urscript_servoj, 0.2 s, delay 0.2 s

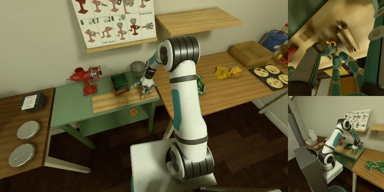R joints -2 41 98 18 44 160, 609 74 33, -4 21 -98, -99 -16 0, 14, tips 0 -15 147, 110 -36 132, 9 12 147, -9 12 146, -112 -37 129. Torso joints 712. Base. Head -9 54. Camera 15 175 789, 58 -10 -81, -16 -99 0
servoj([-0.0382, 0.7184, 1.7081, 0.3071, 0.7652, 2.7870])
rq_move(232)
set_thumb([0.000, -0.015, 0.147])
set_index([0.110, -0.036, 0.132])
set_middle([0.009, 0.012, 0.147])
set_ring([-0.009, 0.012, 0.146])
set_little([-0.112, -0.037, 0.129])
set_torso([0.712])
set_base([0.000, 0.000, 0.0000])
set_head([-0.1615, 0.9413])

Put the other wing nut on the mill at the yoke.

servoj([-0.0359, 0.7258, 1.7305, 0.3151, 0.7374, 2.7665])
set_index([0.114, -0.037, 0.128])
set_ring([-0.009, 0.013, 0.146])
set_little([-0.112, -0.037, 0.130])
